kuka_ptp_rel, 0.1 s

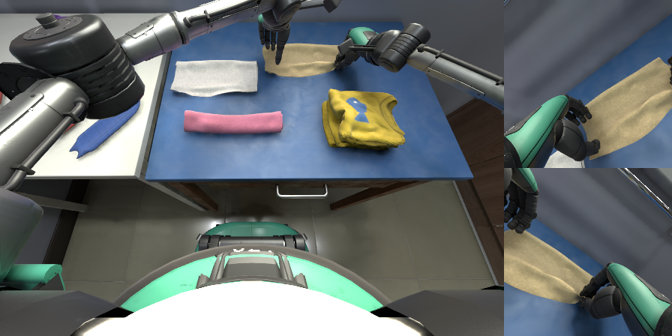R joints 71 59 -72 95 30 -39 59, 666 -272 775, 30 6 -95, 95 0 30, 0, tips 16 36 125, 21 50 125, 7 48 125, -13 47 122, -28 49 109. L joints 90 3 -83 60 42 -67 65, 675 -76 798, 2 -4 -100, -100 0 -2, 40, tips 16 -19 125, 21 -74 125, 4 -74 126, -13 -75 121, -28 -77 109. Torso joints 164. Base. Head 0 56. Camera 163 0 1177, 35 0 -93, 0 -100 0

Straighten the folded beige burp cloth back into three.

L: PTP_REL {A1 -0.53, A2 -0.49, A3 -0.22, A4 -0.87, A5 -0.41, A6 0.67, A7 0.08}
L: GRIP(40.7)
